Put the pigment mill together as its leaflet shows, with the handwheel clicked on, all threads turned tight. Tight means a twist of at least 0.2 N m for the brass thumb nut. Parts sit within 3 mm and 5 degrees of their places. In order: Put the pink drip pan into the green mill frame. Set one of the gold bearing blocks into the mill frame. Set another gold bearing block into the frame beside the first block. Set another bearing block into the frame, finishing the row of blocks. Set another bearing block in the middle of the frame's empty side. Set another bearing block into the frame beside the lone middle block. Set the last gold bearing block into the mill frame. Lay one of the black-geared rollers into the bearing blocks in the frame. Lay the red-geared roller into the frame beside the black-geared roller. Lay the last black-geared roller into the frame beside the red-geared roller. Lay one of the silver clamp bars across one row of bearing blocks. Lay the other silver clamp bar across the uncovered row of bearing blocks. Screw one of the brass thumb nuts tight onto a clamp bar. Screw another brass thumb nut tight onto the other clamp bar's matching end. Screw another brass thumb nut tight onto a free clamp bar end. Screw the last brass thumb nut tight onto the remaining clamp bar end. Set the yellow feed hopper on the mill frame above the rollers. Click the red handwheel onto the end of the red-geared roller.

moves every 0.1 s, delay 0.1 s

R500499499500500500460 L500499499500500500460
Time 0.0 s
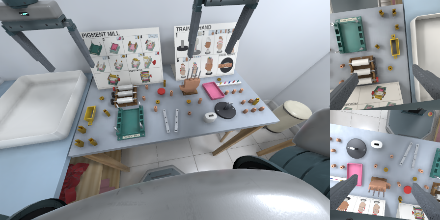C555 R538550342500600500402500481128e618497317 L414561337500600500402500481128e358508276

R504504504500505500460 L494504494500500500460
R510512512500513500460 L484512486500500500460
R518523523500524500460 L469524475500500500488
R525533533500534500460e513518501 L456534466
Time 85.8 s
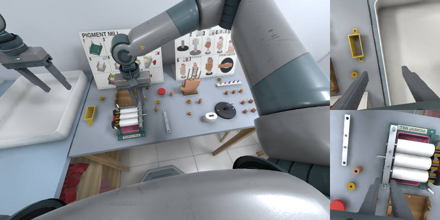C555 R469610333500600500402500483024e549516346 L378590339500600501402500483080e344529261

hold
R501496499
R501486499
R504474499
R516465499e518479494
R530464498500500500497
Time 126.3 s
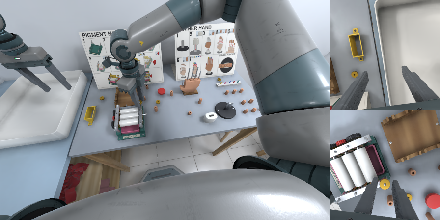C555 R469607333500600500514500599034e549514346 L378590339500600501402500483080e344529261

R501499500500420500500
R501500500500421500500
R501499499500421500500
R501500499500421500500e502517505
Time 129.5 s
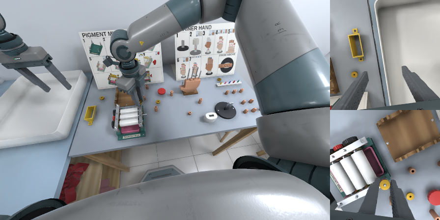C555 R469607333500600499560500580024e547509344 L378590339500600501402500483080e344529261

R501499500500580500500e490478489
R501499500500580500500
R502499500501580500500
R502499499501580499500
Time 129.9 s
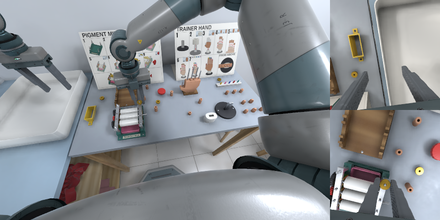C555 R469607333500600499600500508025e545502340 L378590339500600501402500483080e344529261

R502499499500577499500
R502499499500566500500
R502499500500552500500e488482487
R502499500500535500500
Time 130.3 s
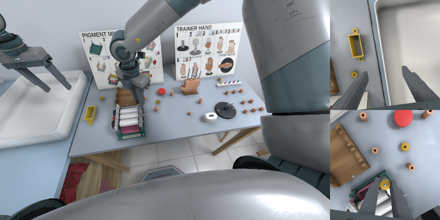C555 R469608333499600500577500436025e542494335 L378590339500600501402500483080e344529261

R502499499500522500500
hold
R501499499500505500500
hold
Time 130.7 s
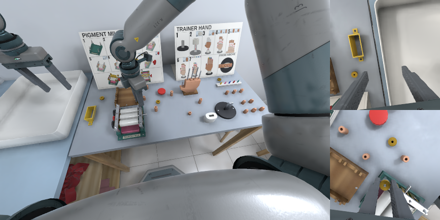C555 R469607333499600500559500419024e540492333 L378590339500600501402500483080e344529261

hold
hold
R502498499500508500500
R502498499500516499500
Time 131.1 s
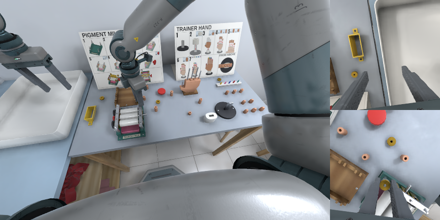C555 R469607333500600500557500418024e540492333 L378590339500600501402500483080e344529261

R502498499500522499500
R501498499500524499500
R501498499500518500500
R501499499500499500500
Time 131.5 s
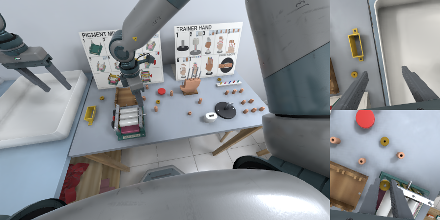C555 R469607333501600500538499407024e538489331 L378590339500600501402500483080e344529261

hold
hold
hold
hold
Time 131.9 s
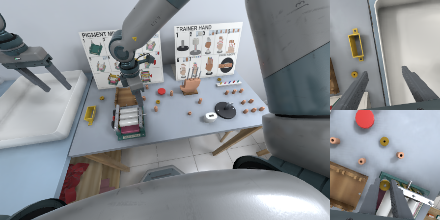C555 R469607333500600500543499410024e538490332 L378590339500600501402500483080e344529261

R501498499500509501500
R501498499501517501500
R501497499501520501500
R501497499501517500500
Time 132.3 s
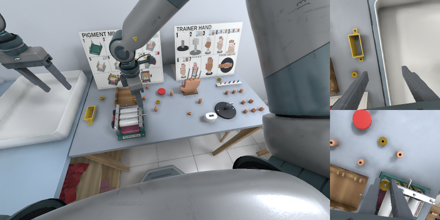C555 R469607333500600500530500405024e537488330 L378590339500600501402500483080e344529261

hold
hold
hold
hold
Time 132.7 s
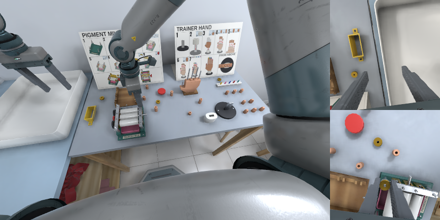C555 R469607333500600500524500403024e536487329 L378590339500600501402500483080e344529261

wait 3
R501496499
hold
hold
R501495499500502500511
hold
hold
R502497499
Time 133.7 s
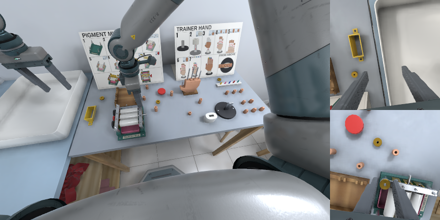C555 R469606333500600500523500403035e537487329 L378590339500600501402500483080e344529261

R503488501499497501500
R506479502499492501500
R507478503500479500500
R509484503500466500500
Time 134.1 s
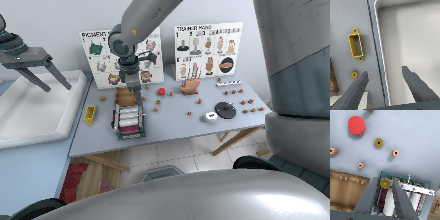C555 R470602334500600500530500404035e541486329 L378590339500600501402500483080e344529261

R508491504500456500500
R508495504500452500500
R508497505500450500500
R509498504500450500505
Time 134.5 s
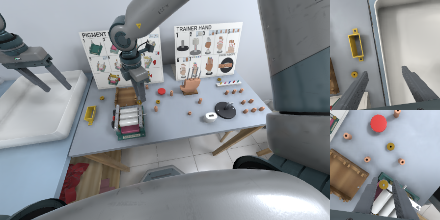C555 R472600335500600499571500429035e547490334 L378590339500600501402500483080e344529261

R509499504500450500500
R509499504500451500500
R509500504501450500500
R509500504500450500500
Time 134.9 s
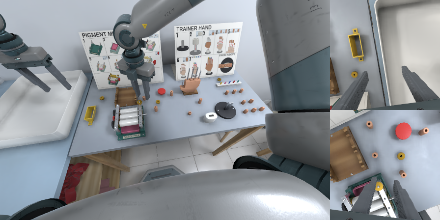C555 R475599337500600499597500475040e552497338 L378590339500600501402500483080e344529261

R509500504500449500500
R509501504500449500500
R509501504500449501500e512518509
R509501504500449500500
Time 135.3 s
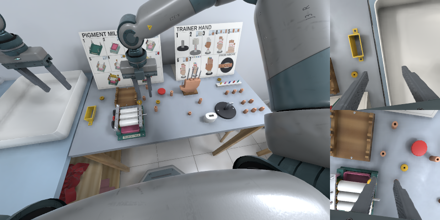C555 R477600338500600499596500530040e557503341 L378590339500600501402500483080e344529261

R509501504500449500500
R509501504500449500500
R509501505500449500500
R509502504500449500500
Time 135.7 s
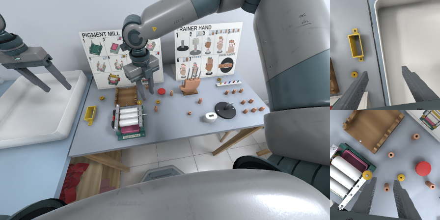C555 R479600340501600500566500575040e560508344 L378590339500600501402500483080e344529261

R508502504500449500500
R508502504500449500500e510516506
R508502504500448500500e510515505
R509502504500448500500e510513504
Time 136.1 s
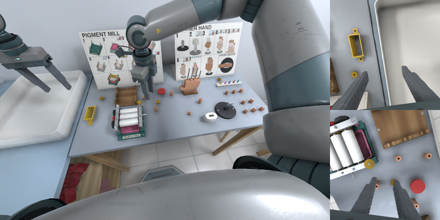C555 R482601342501600500517500599040e564513346 L378590339500600501402500483080e344529261

R509503504500449500500
R509503504500449500500
R508503504500451500500
R508503504500452500500
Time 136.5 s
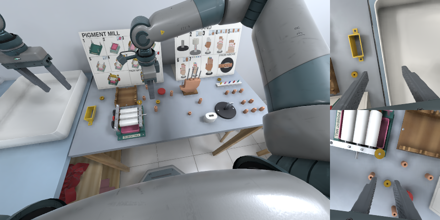C555 R484602343501600500463500593040e567517347 L378590339500600501402500483080e344529261

R508503504500452500500
R507503504500451500500e508513503
R507504503500450500500e507512503
R507504503500450500500e507513503
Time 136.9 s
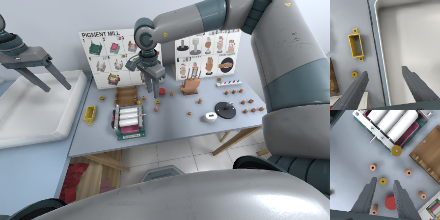C555 R486603345500600500422500562040e569521348 L378590339500600501402500483080e344529261

R508505503500449500500e508514503
R509508504500452500500e508516503
R510515505500464500500e509517503
R511521505500478500500e508519503
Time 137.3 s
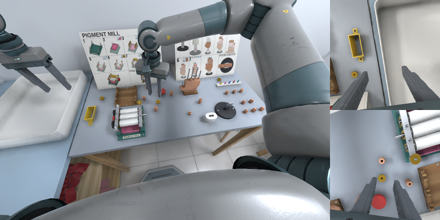C555 R488606346500600500401500516040e572525349 L378590339500600501402500483080e344529261

R509519504e506514502
hold
hold
hold
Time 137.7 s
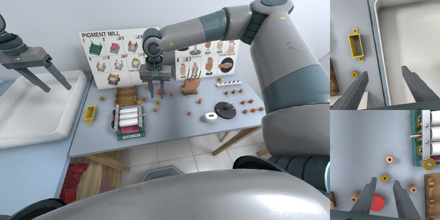C555 R490611347500600500400500507040e574528349 L378590339500600501402500483080e344529261

hold
hold
hold
R501500500
R501501500
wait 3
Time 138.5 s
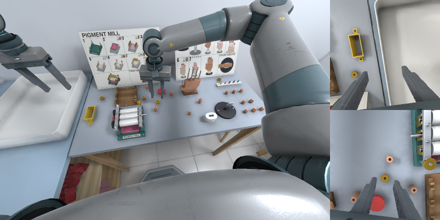C555 R490611347500600500400500507040e574529349 L378590339500600501402500483080e344529261

hold
R501511499500492500500
R501523499500484500500
R501531500500478500500
R501531500500478501500
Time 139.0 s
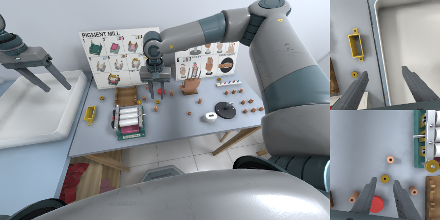C555 R490615347500600500400500498040e573533350 L378590339500600501402500483080e344529261

R501524500500484501500
R501515499
hold
R501502499500499500460
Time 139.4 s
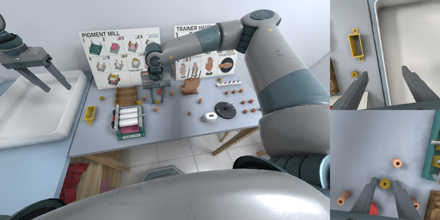C555 R490623347500600500402500482040e573537350 L378590339500600501402500483080e344529261

hold
hold
hold
R501497500
R501486500
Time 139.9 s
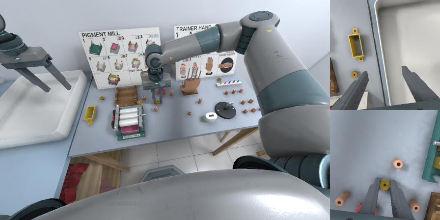C555 R490623347500600500402500481024e573537350 L378590339500600501402500483080e344529261

R501471499
R497456498501499500500e499472496
R492447495500496500500
R480449490500484500500
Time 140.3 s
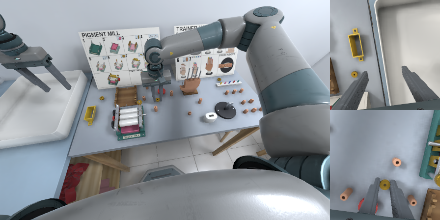C555 R490615347500600500402500481024e573530349 L378590339500600500402500483080e344529261

R468456486500470500500
R456468481500459500500
R448477478500454500500
R443485476500452500500e441498500
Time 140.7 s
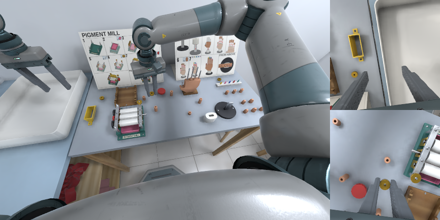C555 R478601343500600500415500447024e562525349 L378590339500600501402500483080e344529261

R441490476500451500500e438501498
R441493475500451500500e439504496
R442494475500451501500e438505493
R444496476500454501500e441507491
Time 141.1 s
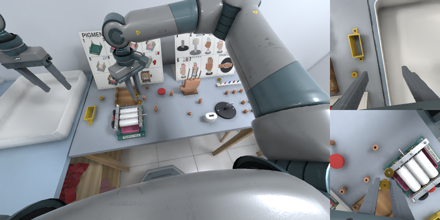C555 R462599336501600499448500415024e543525348 L378590339500600501402500483080e344529261

R448499478501458501500
R458506482501470501500
R469512486
R483512492
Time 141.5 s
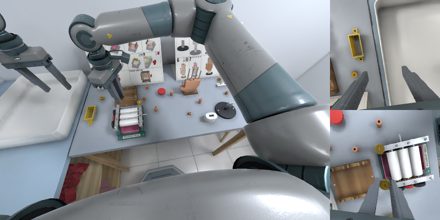C555 R446599330501600500487500401024e528528345 L378590339500600501402500483080e344529261

R492507496
hold
hold
hold
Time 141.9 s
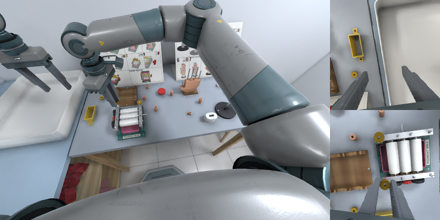C555 R442602328500600500491500400024e526529345 L378590339500600501402500483080e344529261

R501500499
R502501499
R502503499
R502504499
R501505500
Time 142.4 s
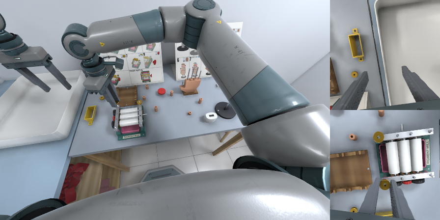C555 R443603328500600500491500400024e526530345 L378590339500600501402500483080e344529261

R501505500
R501506499
R501507499
R501506499
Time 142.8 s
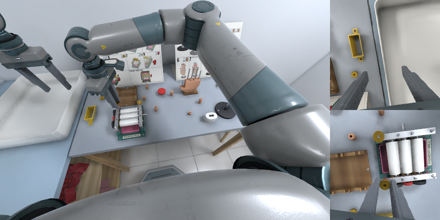C555 R443605329500600500491500400024e526531345 L378590339500600501402500483080e344529261

hold
hold
hold
R501500499499523500500
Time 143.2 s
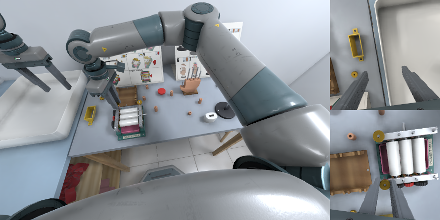C555 R443606329500600500491500400024e526532345 L378590339500600501402500483080e344529261

R501499499499547500500
R501499499499567501500
R501499499500575501500e500489498
R501499499500578501500
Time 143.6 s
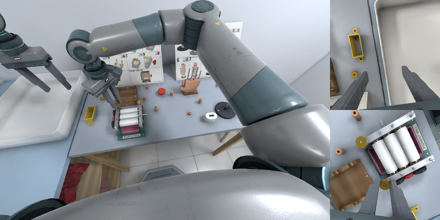C555 R443606329500600500438500421024e526530345 L378590339500600501402500483080e344529261

R501499499499580501500
R501499499499580501500e498485496
R501499500499580501500
R502499500500580500500
